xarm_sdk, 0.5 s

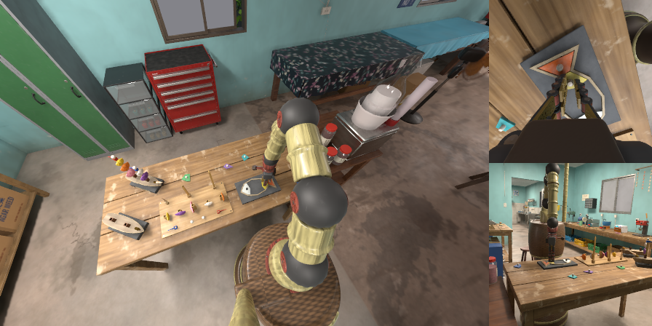R 500 -72 48, 0 0 -100, -95 30 0, 16. Base. Camera 48 174 1025, 54 -13 -83, -23 -97 0
arm.set_servo_cartesian([499.9, -71.6, 48.4, 179.9, 0.3, -107.6])
arm.set_gripper_position(105)
base.move(0.0, 0.0, 0.0)

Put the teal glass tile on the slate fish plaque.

arm.set_servo_cartesian([500.8, -71.3, 63.7, 179.9, 0.2, -107.6])
arm.set_gripper_position(133)
